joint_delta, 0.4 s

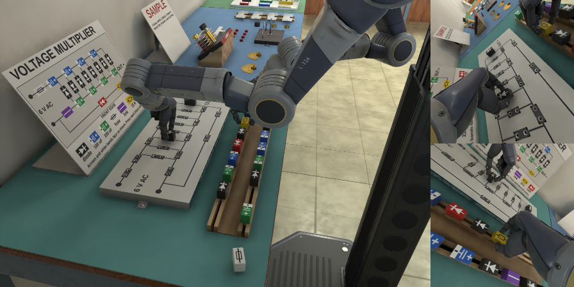R joints -14 -24 -17 111 -27 -57 36, 325 -89 41, -1 0 -100, 100 0 -1, 12, tips 15 27 124, 15 66 125, 7 44 74, -10 40 66, -22 39 60. L joints -16 36 15 52 28 -85 -87, 519 30 46, -1 1 -100, -2 100 1, 11, tips 15 -28 124, 15 -63 125, 6 -45 63, -10 -43 56, -22 -42 51. Torso joints 667. Base. Camera 199 811 583, 19 -80 -57, -97 -23 0

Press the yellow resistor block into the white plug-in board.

R500499501496499505502492t500505500i500493500m500500500r500500500l500500500 L484421521680502462612511t500507500i500492500m500500507r500502506l500502504 B500500500
